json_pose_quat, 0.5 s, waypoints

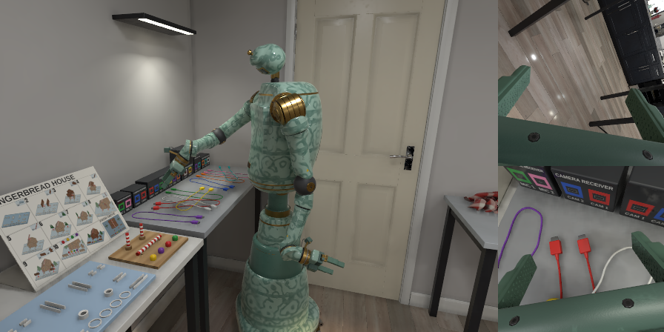R 542 -98 973, 64 5 -77, 7 -100 -1, 110. L -166 320 691, -90 31 -32, -2 69 72, 110. Base. Camera 401 1371 1437, -18 -95 -26, -98 18 1
{"right": {"position": [0.542, -0.098, 0.973], "rotation": [0.014, -0.940, -0.031, -0.341], "gripper": 0.110}, "left": {"position": [-0.166, 0.320, 0.691], "rotation": [0.483, 0.214, -0.783, -0.328], "gripper": 0.110}, "base": [0.000, 0.000, 0.000]}

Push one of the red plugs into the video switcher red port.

{"right": {"position": [0.556, -0.096, 0.935], "rotation": [0.017, -0.939, -0.042, -0.340], "gripper": 0.068}, "left": {"rotation": [0.483, 0.213, -0.783, -0.329]}}
